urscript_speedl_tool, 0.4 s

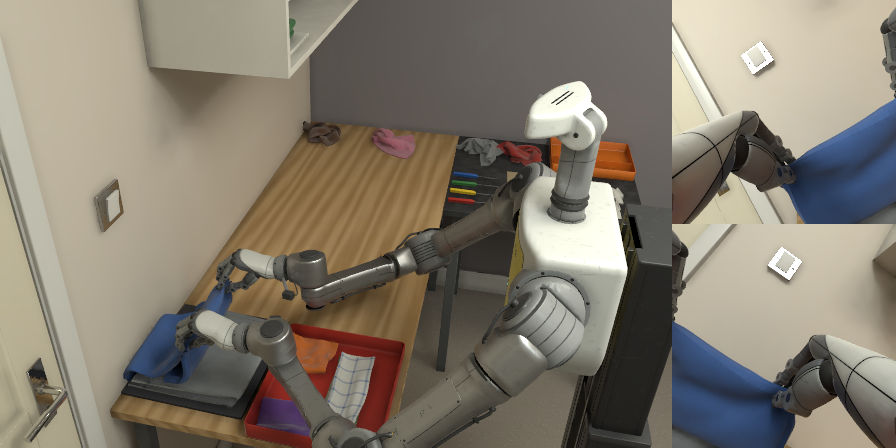R -279 1026 1365, -69 71 10, -69 -70 17, 3, tips 16 36 136, 26 55 136, 7 57 136, -11 51 131. L -330 1025 1161, -66 71 24, 69 70 -17, 3, tips 16 -37 136, 26 -55 136, 6 -58 137, -11 -51 130. Base. Camera 1195, 0 53 85, 100 0 0

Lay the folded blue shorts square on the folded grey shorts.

speedl(in_tool([0.001, -0.082, -0.010, 0.08, -0.01, 0.00]), a=5) # right
rq_move(255) # right
set_thumb([0.000, 0.000, 0.000]) # right
set_index([0.000, 0.000, 0.000]) # right
set_middle([0.000, 0.000, 0.000]) # right
set_ring([0.000, 0.000, 0.000]) # right
speedl(in_tool([0.003, 0.081, -0.011, -0.09, 0.01, -0.01]), a=5) # left
rq_move(255) # left
set_thumb([0.000, 0.000, 0.000]) # left
set_index([0.000, 0.000, 0.000]) # left
set_middle([0.000, 0.000, 0.000]) # left
set_ring([0.000, 0.000, 0.000]) # left
set_base([0.000, 0.000, 0.000])
